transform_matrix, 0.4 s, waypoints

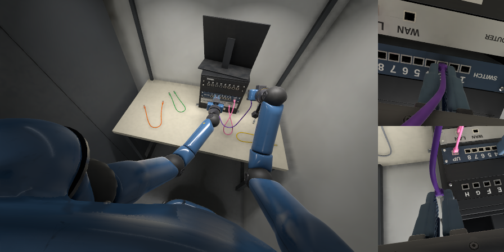R 729 -118 262, 75 17 -63, -22 97 0, 11. L 788 60 143, 99 8 -14, -8 100 0, 11. Base. Camera 103 24 741, 56 19 -81, 32 -95 0
right matrix: -0.618 -0.223 0.753 0.729 -0.139 0.975 0.175 -0.118 -0.773 0.003 -0.634 0.262; gripper: 0.011
left matrix: -0.135 -0.081 0.988 0.788 -0.013 0.997 0.080 0.060 -0.991 -0.002 -0.136 0.143; gripper: 0.011
base: 0.000 0.000 0.000

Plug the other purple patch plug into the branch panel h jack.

right matrix: -0.617 -0.224 0.755 0.727 -0.139 0.975 0.175 -0.119 -0.775 0.003 -0.632 0.264; gripper: 0.005
left matrix: -0.138 -0.078 0.987 0.785 -0.013 0.997 0.077 0.059 -0.990 -0.002 -0.138 0.143; gripper: 0.005
